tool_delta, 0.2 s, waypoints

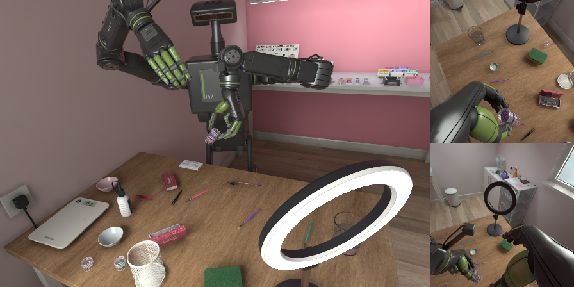R -100 127 695, 41 89 20, 28 8 -96, 96, tips 15 -12 123, 21 106 124, 4 106 125, -13 107 122, -28 104 102. L -22 322 731, -64 77 1, -69 -59 42, 22, tips 15 -28 124, 24 -66 125, 6 -65 125, -10 -43 56, -22 -42 51. Base. Camera 621, -4 45 89, 100 8 0

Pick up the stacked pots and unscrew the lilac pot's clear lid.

R500500500500500500500 L488513479496506484485t501476492i498512496m500512495r500500500l501501501 B500500500
